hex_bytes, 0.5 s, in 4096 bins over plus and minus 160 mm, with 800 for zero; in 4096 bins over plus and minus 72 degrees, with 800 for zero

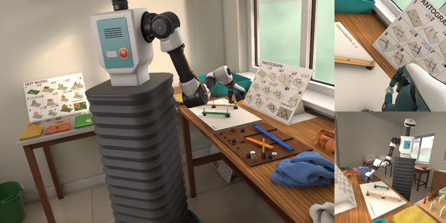R 327 550 1541, -4 100 0, 85 3 52, 7, tips 18 31 106, 19 61 108, 7 44 68, -10 41 61, -22 40 55. Base. Camera 634, -4 34 94, 99 12 0

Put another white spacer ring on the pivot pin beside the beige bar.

AE2B1480681B7F56D7F607F47FF80C7FB7F28028008008008008008008098007F3800800800
